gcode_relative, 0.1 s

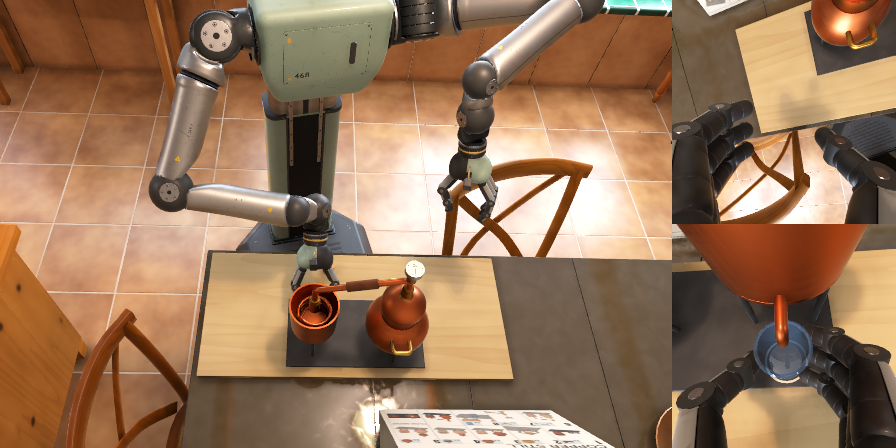R 496 -98 839, 66 -15 -73, -21 -98 1, 40, tips 0 -28 145, 23 25 147, 0 29 147, -23 21 146. L 473 261 1101, 35 2 -94, -51 -84 -21, 59, tips 0 39 145, 23 -37 147, 0 -37 147, -23 -37 146. Base. Camera 1147 -277 2164, -54 18 -82, 24 97 5

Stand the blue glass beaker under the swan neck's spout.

T1 G91 G1 X0.0 Y0.0 Z0.0 A0.0 B0.0 C0.0 S24.5
T1 M100 (thumb) 0.0 -0.7 1.0
T1 M100 (middle) 0.0 -1.1 -1.1
T2 G91 G1 X0.0 Y0.0 Z0.0 A0.0 B0.0 C0.0 S58.1
